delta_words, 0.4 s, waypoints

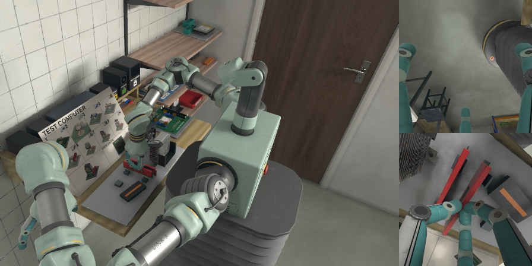R -148 947 981, 0 100 0, -39 0 -92, 1, tips 0 -15 145, 5 2 146, -4 2 146. L -255 704 472, 0 100 0, 9 0 100, 142, tips 0 82 147, 71 -41 147, -71 -41 147. Base. Camera 1011, 7 60 79, 99 -12 0

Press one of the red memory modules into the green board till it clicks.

R right 7 up 96 away 26 ccw 10 open 37t500527482i466481465m535480464 L right 0 B499500500
